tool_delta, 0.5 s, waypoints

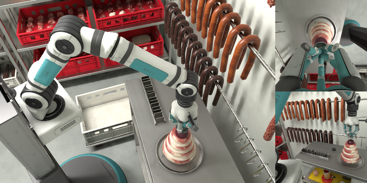R 127 915 583, 0 100 0, -77 0 64, 4, tips 0 -12 140, 15 -5 143, 4 4 137, -7 10 141, -14 -5 142. Base. Camera 1163, -5 77 64, 100 6 0

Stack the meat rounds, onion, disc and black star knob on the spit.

R500500500500500499542t500481506i515495504m514521509r489515505l484496505 B500500500
